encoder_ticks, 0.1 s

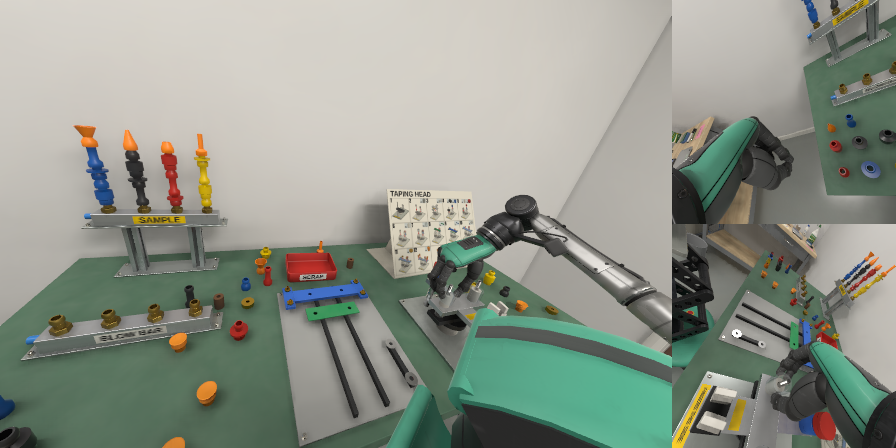R joints 108 135 -82 100 123 -97 -73, 176 -573 127, -2 1 -100, 71 70 0, 25, tips 15 26 124, 23 66 125, 7 65 124, -10 43 56, -22 42 51. L joints 125 65 -94 112 84 -75 39, 525 223 214, -1 1 -100, -99 17 1, 0, tips 12 -38 123, 19 -48 125, 6 -44 68, -10 -41 60, -22 -40 55. Torso joints 204. Base. Head -50 17. Camera 141 -71 432, 56 -73 -40, -75 -64 13
3278,3586,1115,3186,3450,947,1215,25,15,26,124,23,66,125,7,65,124,-10,43,56,-22,42,51,3469,2789,983,3326,3003,1193,2497,0,12,-38,123,19,-48,125,6,-44,68,-10,-41,60,-22,-40,55,204,0,0,2048,1480,2242

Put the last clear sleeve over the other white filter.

3280,3589,1104,3187,3446,954,1208,10,16,37,121,23,59,124,7,62,123,-10,44,55,-21,42,51,3470,2790,983,3326,3003,1193,2497,0,13,-41,122,19,-50,124,6,-44,67,-10,-41,60,-21,-40,55,204,0,0,2048,1481,2243
